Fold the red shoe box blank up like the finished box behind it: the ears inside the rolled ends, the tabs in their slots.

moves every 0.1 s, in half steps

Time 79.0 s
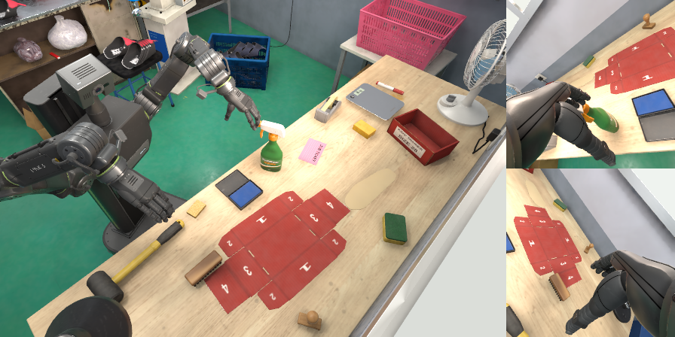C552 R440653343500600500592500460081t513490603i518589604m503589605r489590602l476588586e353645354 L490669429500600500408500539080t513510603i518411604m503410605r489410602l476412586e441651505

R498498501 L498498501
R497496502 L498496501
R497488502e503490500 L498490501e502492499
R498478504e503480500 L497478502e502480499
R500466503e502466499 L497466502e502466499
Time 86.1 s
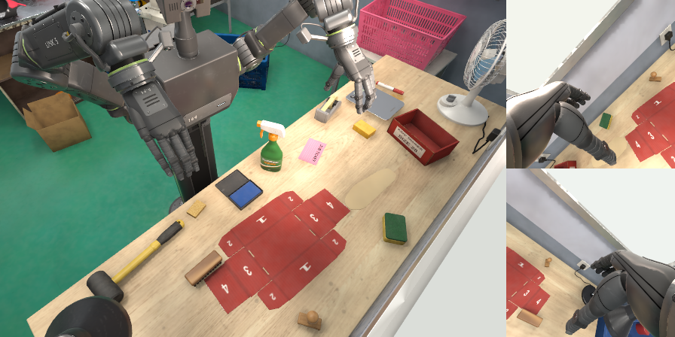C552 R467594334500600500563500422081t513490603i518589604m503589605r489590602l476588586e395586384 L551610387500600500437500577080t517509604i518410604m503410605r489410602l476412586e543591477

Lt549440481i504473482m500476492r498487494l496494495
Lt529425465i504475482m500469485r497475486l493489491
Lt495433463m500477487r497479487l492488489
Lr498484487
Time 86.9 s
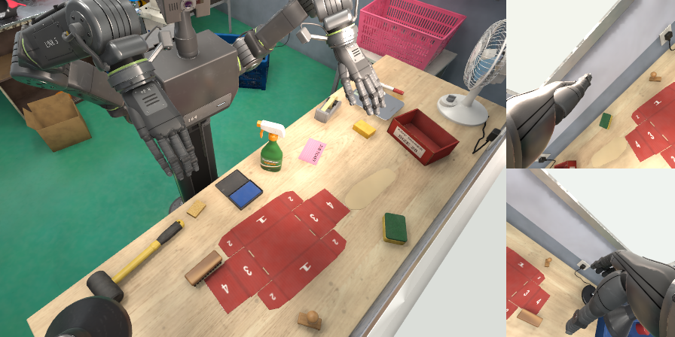C552 R467594334500600500563500422081t513490603i518589604m503589605r489590602l476588586e395586384 L551610387500600500437500577016t548417567i523387590m503390600r486386589l468401577e543591477

Lt483516512i502516511m501577459r506584475l512566492
Lt482513507i501511506m500542453r505558452l512557465
Lt489508504i500508504l510526460
Lt495503501i500504502m500501492l504504478
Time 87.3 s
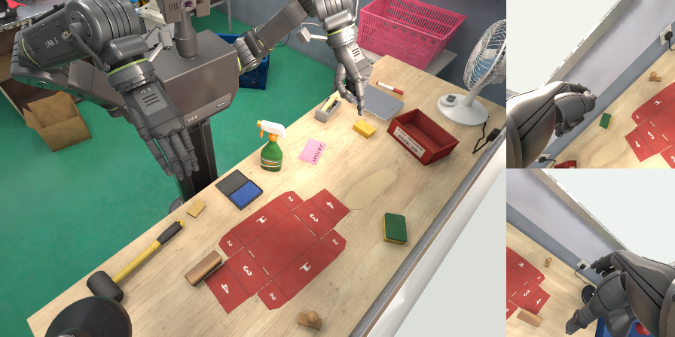C552 R467594334500600500563500422081t513490603i518589604m503589605r489590602l476588586e395586384 L551610387500600500437500577000t530431579i524403600m504467561r492469561l480468561e543591477

Lt499502501i500504501m500500495r500500495
Rt501500500i500501500 Li500502500m500499496r500499496l501499496
Rt517510502i501506498m500503500r500501500 Lt500501500m500499497
Rt542535496i502514493m500512497r499507497l499502499
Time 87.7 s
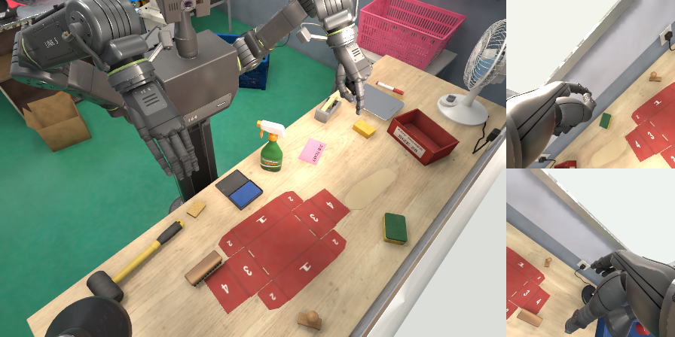C552 R467594334500600500563500422081t517491604i518590604m503590605r489590602l476588586e395586384 L551610387500600500437500577000t527434580i524408602m504466554r492468550l482468547e543591477

Rt549560481i504526483m500527491r498513494l496507495 Ll500500499
Rt529575465i504524482m500532484r497525485l493511491
Rt495567463m500525484r497521487l492512489
Rr498516487
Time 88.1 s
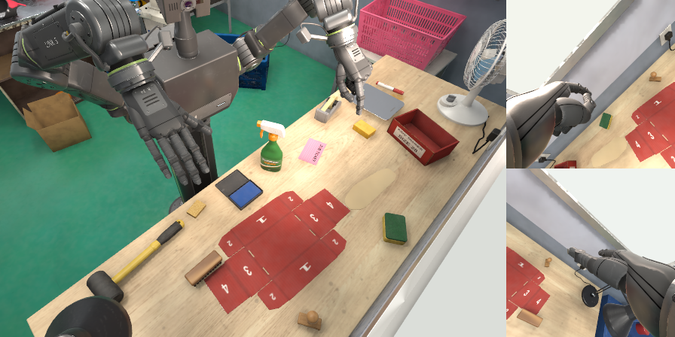C552 R467594334500600500563500422039t565568572i522617586m503624591r487614590l470597579e395586384 L551610387500600500437500577000t527434579i524408602m504466554r492468550l482468546e543591477

Rt485517491m501505495
Rt493502501i500497503m500492507r499501499
Rt495494508i501488510m500455520r501479514l500491507
Rt490488513i502479515m501416502r504433512l506457514
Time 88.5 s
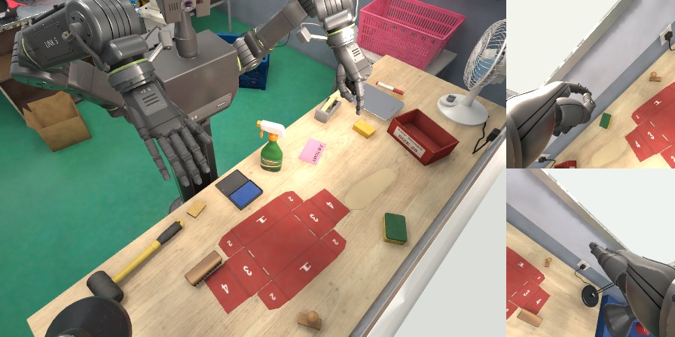C552 R467594334500600500563500422018t548583567i523614588m503614598r486615588l467600576e395586384 L551610387500600500437500577000t527434579i524408602m504466554r492468550l482468546e543591477

Rt483484512i502483511m501419460r506415478l513433493
Rt483487509i501489506m500452451r505439453l513444467
Rt488495502i500493503r502476458l512473462
Rt495497500i500494503l505496478
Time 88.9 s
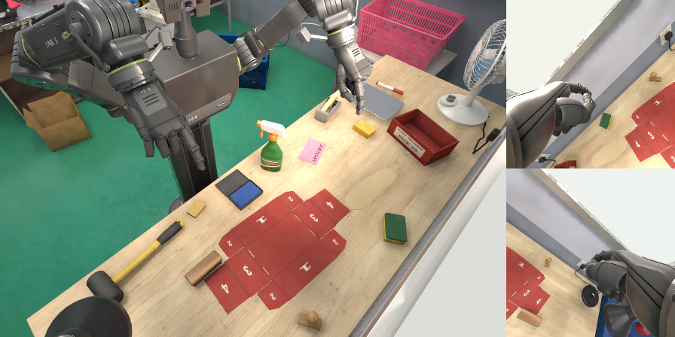C552 R467594334500600500563500422000t529568580i524596600m504533559r492531557l482531556e395586384 L551610387500600500437500577000t527434579i524408602m504466554r492468550l482468546e543591477

Rt498497501i500496502m500500495r500500495l500500493
R501506507500498500500t500497501m500501496r500500498l500500497 L498506501500504500500
R508534527499490498500t500498500r500500498 L499536493502516499500e510510500
R516564546498482497500t500499500r500501497l500500497 L500568484504530499500e524524499
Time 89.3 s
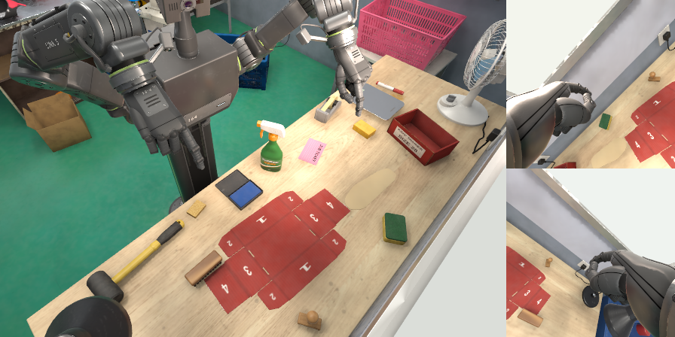C552 R467595334500600500564500423000t528566580i524592602m505534554r492531552l482531548e393586384 L551610387500600500438500578000t527434579i524408602m504466554r492468550l482468546e544592477

R522586559498478497500l500500498 L501592479506540498500e533534494
R524594563498476497500 L500598477508544497500
R525598564498474497500 L501600476508544497500
R525598564498474494500 L500602477506544498500
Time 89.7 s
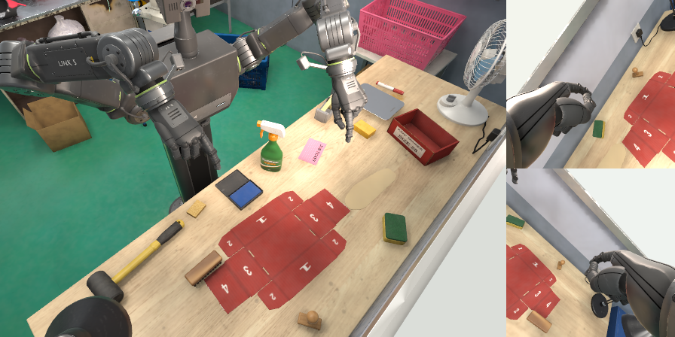C552 R472611344502600498574497433000t528565580i524592602m505534554r492532550l482531546e385590383 L551628382503600505460497592000t527434579i524408602m504466554r492468550l482468546e549598476

R524596565498474494500 L501602476506544498500
R525596567499474496500 L500602477506544498500e531552475
R525596567498474497500 L500600477506544498500e526552472
R521590562498476497500 L500600477506544498500e524554469
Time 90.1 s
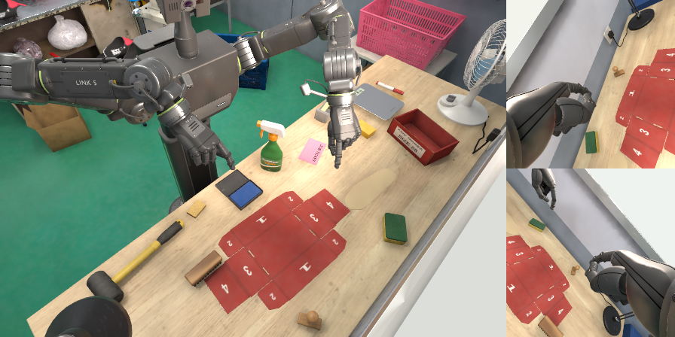C552 R476628355505600497583494445000t528565580i524592602m505534554r492532550l482531546e381595380 L551645378506600508485493599000t527434579i524408602m504466554r492468550l482468546e555607472

R514562543500482497500 L499602476506544498500e521558465
R506530523 L497604474506544498500e519562462
R502510509502496499500 L497608474506544495500e515564458
L494612474506544495500e510566454
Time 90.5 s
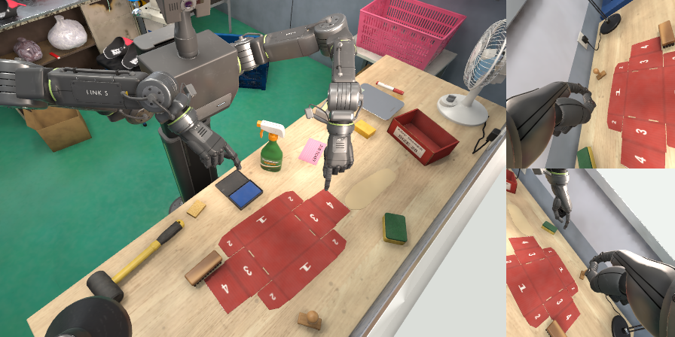C552 R478636360506600497587493452000t528565580i524592602m505534554r492532550l482531546e380596379 L551661374509599510508489599000t527434579i524408602m504466554r492468550l482468546e558617466

L492618471506544495500e504568451
L489620470505544493500e500572449
L486622470505542493500e495576445
L486622470504542492500e489576445
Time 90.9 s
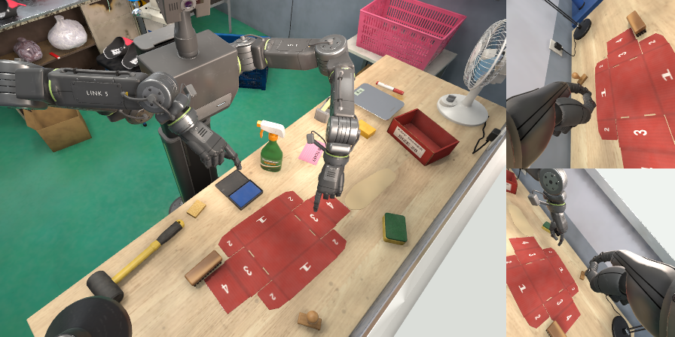C552 R478636360506600497587493452000t528565580i524592602m505534554r492532550l482531546e380596379 L550684368516598511536484592000t527434579i524408602m504466554r492468550l482468546e559629457

L485622471504542492500e484580444
L486612473504538492500e479576448
L489578483503526495500e481552464
hold
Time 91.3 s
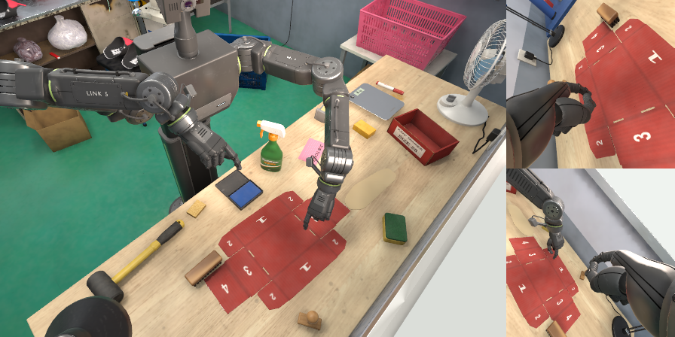C552 R478636360506600497587493452000t528565580i524592602m505534554r492532550l482531546e380596379 L548703362522597510555479581000t527434579i524408602m504466554r492468550l482468546e556641449

R498498504 L498510501499504498500
hold
hold
hold
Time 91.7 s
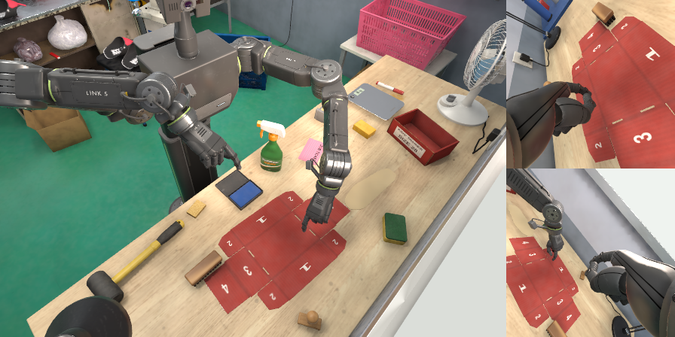C552 R478636360506600497587493452000t528565580i524592602m505534554r492532550l482531546e380596379 L548704362523597509556479580000t527434579i524408602m504466554r492468550l482468546e555642448

hold
hold
L498496504
R499498506
hold
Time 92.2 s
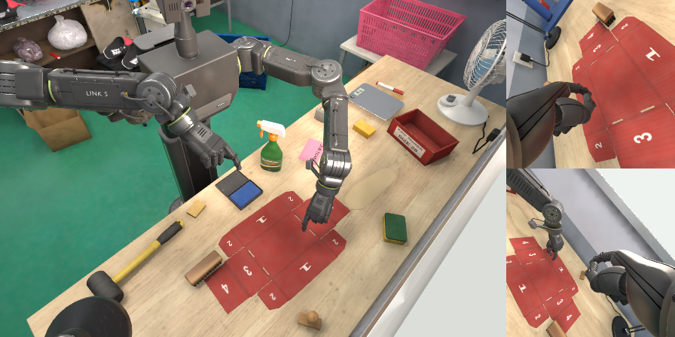C552 R478636360506600497587493452000t528565580i524592602m505534554r492532550l482531546e380596379 L548704362523597509556479580000t527434579i524408602m504466554r492468550l482468546e556641449

hold
R500498503
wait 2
R497498500
R488500492499504498500
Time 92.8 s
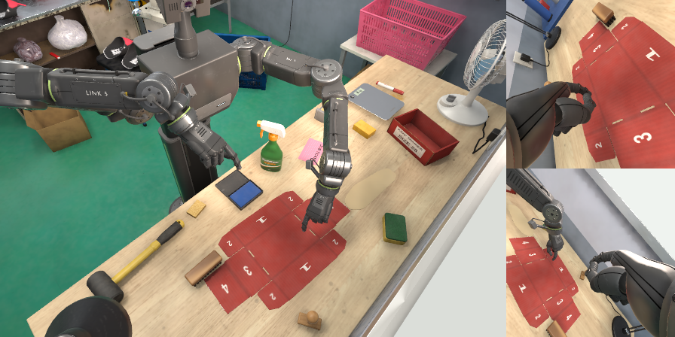C552 R478636360506600497587493452000t528565580i524592602m505534554r492532550l482531546e380596379 L548704362523597509556479580000t527434579i524408602m504466554r492468550l482468546e556641449

R470502475499512498500
R447508455498520497500e461522505
R425514437499526496500e445534508
R404526428501532494500e433550509
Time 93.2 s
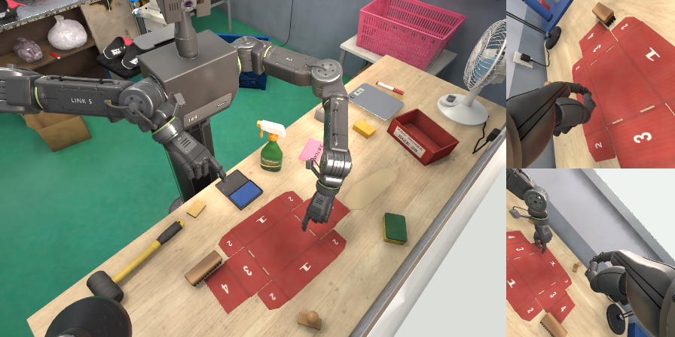C552 R469638352508600496581491442000t528565580i524592602m505534554r492532550l482531546e373600380 L548704362523597509556479580000t527434579i524408602m504466554r492468550l482468546e556641449

R391542423503536495500e424568507
R388560426507538492500e421588504
R395582435511536491500e428606499
R414604453515532493500
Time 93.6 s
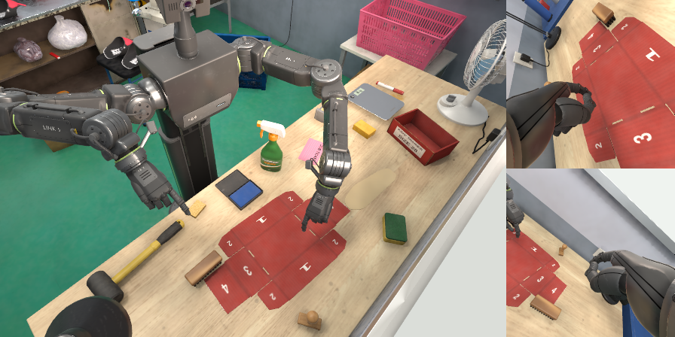C552 R451649339513599499566490426000t528565580i524592602m505534554r492532550l482531546e359615381 L548704362523597509556479580000t527434579i524408602m504466554r492468550l482468546e556641449

R445622472518524494500e460632478
R483632495518514494500e485640466
R526634520516502495500e508640453 L502500503
R563626544513492497500e538638442
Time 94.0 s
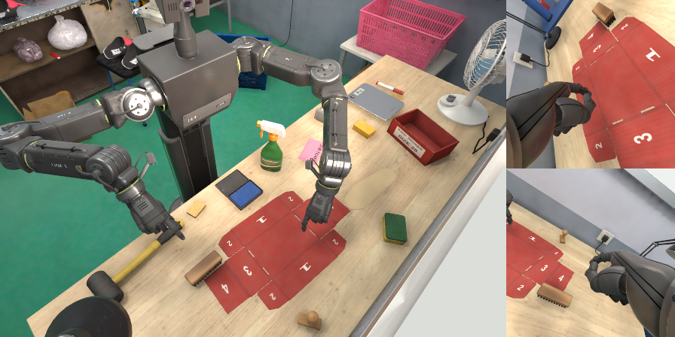C552 R449671338518598508560496420000t528565580i524592602m505534554r492532550l482531546e354638376 L548704362523597509556479580000t527434579i524408602m504466554r492468550l482468546e556642449

R595612565510482500500e568634431
R616590582503474500500e586610429
R629568595494466502500e608584427
R628548603488464504500e613556430
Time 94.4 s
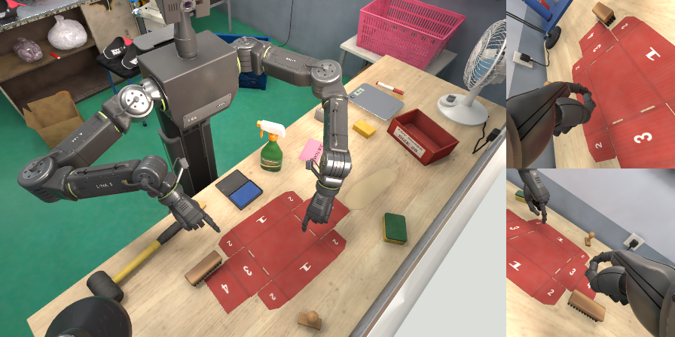C552 R468686351515598512572497430000t528565580i524592602m505534554r492532550l482531546e367658365 L548704362523597509556479580000t527434579i524408602m504466554r492468550l482468546e556642449

R616532604482464504500e618534440
R600522600478464505500e613514449
R579514590478466505500e603498459
R561510577478472505500e589488468 L498498504
